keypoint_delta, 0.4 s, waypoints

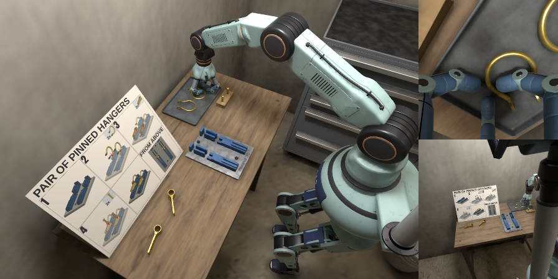R -18 850 898, 0 100 0, -95 0 30, 22, tips 0 -19 132, 17 9 132, -17 9 132. Base. Camera 861, 0 80 60, 100 -1 0

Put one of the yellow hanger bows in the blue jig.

R498507500498499502506500499t500503500i498499500m502499500 B500500500
